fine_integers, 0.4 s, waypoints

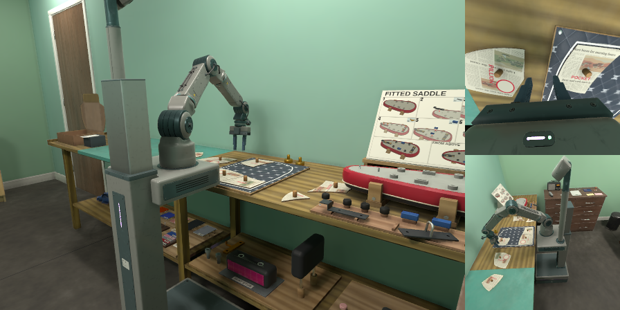R 595 127 84, -15 -4 -99, 22 -98 0, 42. Base. Camera -701 -965 421, 73 65 -22, 66 -75 -3
59533,12733,8396,30924,3447,-2371,4242,0,0,0

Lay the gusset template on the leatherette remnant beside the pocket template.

58682,27403,8354,31097,3443,-1480,4241,-2,0,-1
